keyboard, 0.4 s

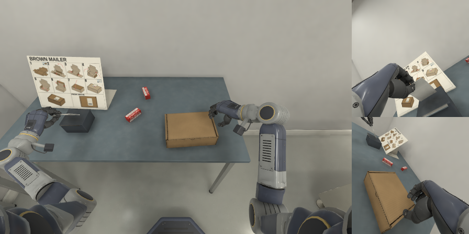R 175 511 411, -16 97 20, -62 -26 74, 32, tips 15 23 125, 21 70 125, 4 70 126, -12 71 122, -27 73 109. L -543 524 449, 0 62 79, 0 79 -62, 0, tips 15 -44 124, 21 -54 125, 4 -54 126, -12 -51 120, -28 -51 110. Base. Head 0 50. Camera 691, 0 77 64, 100 0 0

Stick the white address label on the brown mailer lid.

R> x1 L> d43 r16 w7 k3 q1 l1 thumb 0 2 1
